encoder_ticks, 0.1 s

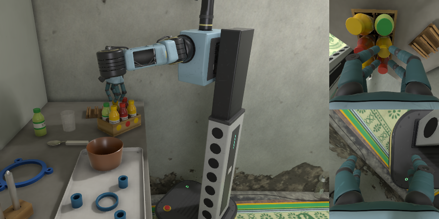R joints -19 12 -30 37 -162 27 106, -10 -257 431, -24 0 -97, 0 100 0, 112, tips 19 -66 131, 19 66 131, -19 66 131, -19 -66 131. L joints 71 78 -78 129 -97 87 46, 368 282 949, 0 0 -100, 100 -8 0, 17, tips 19 17 131, 19 -16 131, -19 -17 131, -19 17 131. Torso joints 721. Base. Camera -468 1078 1359, 52 -77 -38, -82 -57 3
1830,2187,1704,2464,202,2356,3249,112,19,-66,131,19,66,131,-19,66,131,-19,-66,131,2858,2933,1160,3512,943,3039,2572,17,19,17,131,19,-16,131,-19,-17,131,-19,17,131,721,0,0,2048

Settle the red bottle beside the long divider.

1830,2188,1704,2465,202,2356,3249,112,19,-66,131,19,66,131,-19,66,131,-19,-66,131,2870,2860,1171,3534,947,3077,2662,17,18,17,131,19,-17,131,-19,-17,132,-19,17,131,721,0,0,2048
